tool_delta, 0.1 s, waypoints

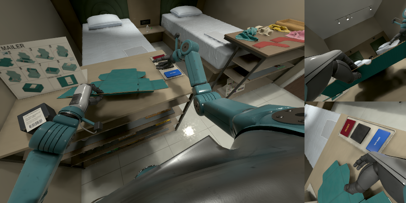R 28 379 584, -95 31 8, 31 80 52, 62, tips 15 8 124, 21 85 126, 4 85 125. L -225 334 289, 12 73 67, 17 65 -74, 0, tips 16 -38 124, 21 -50 125, 5 -52 124. Base. Head -27 53. Camera 529, 0 80 60, 100 0 0

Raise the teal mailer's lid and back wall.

R496495493495505517499t500500500i500500499m500500500 L499487480510500501501t506471485i498521489m500505497 B500500500
